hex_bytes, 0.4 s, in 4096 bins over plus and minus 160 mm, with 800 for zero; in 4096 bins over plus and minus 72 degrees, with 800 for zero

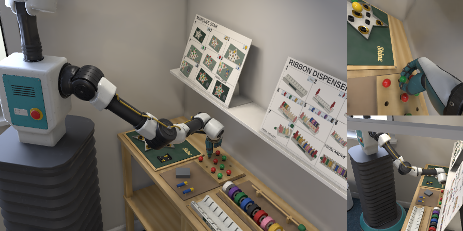R 188 1109 1607, 1 100 -1, 10 0 99, 16, tips 15 31 124, 24 62 125, 7 62 125, -10 41 59, -21 40 53. Base. Camera 1160, 1 49 87, 100 -1 0

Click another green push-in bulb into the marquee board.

88B8616888008007F2FD38008008008008008008008008008038137F3800800800800800800
